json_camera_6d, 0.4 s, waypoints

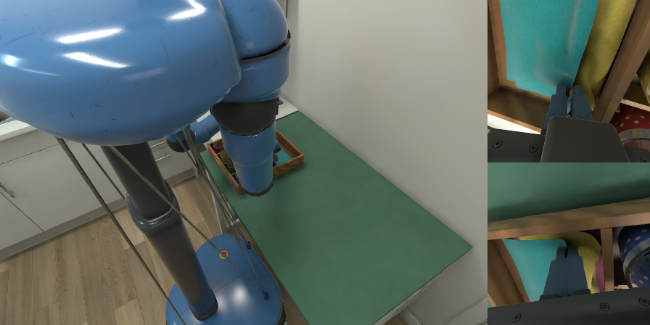R 124 3 1218, 26 59 76, -83 54 -13, 2. L 27 -117 1345, 24 55 80, -83 54 -13, 10. Base. Camera 920, -7 -70 -71
{"right": {"position": [0.124, 0.003, 1.218], "rotation": [0.489, 0.601, -0.633, -0.833, 0.538, -0.133], "gripper": 0.002}, "left": {"position": [0.027, -0.117, 1.345], "rotation": [0.503, 0.638, -0.583, -0.831, 0.541, -0.126], "gripper": 0.010}, "base": [0.000, 0.000, 0.000]}

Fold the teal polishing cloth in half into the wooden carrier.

{"right": {"position": [0.124, 0.003, 1.218], "rotation": [0.488, 0.600, -0.634, -0.833, 0.538, -0.132], "gripper": 0.014}, "left": {"position": [0.027, -0.118, 1.344], "rotation": [0.504, 0.638, -0.582, -0.831, 0.542, -0.125], "gripper": 0.013}, "base": [0.000, 0.000, 0.000]}
